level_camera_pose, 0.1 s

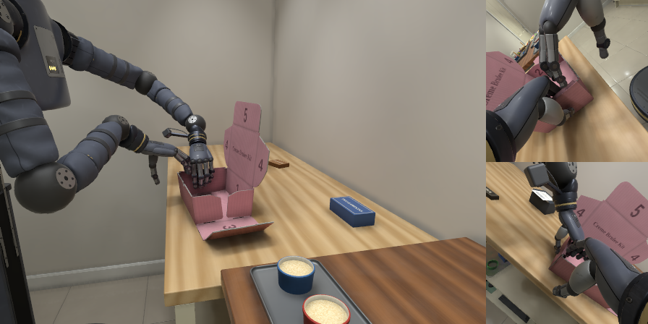R -225 275 927, 19 96 19, 86 -26 45, 82, tips 15 -1 124, 21 98 125, 4 94 125, -12 95 122, -27 93 107. L -154 321 972, 3 99 -12, -23 13 96, 4, tips 15 -35 124, 20 -55 126, 4 -54 125, -13 -54 121, -28 -53 109. Base. Camera 357, 0 25 97, 100 0 0
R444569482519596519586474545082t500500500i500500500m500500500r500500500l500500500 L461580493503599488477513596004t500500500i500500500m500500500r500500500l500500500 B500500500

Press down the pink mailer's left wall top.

R447563476516597516586479547078i500492501m500501500 L462580493503599488477513596000t506461478i499525488m501510495r501503499l501502499
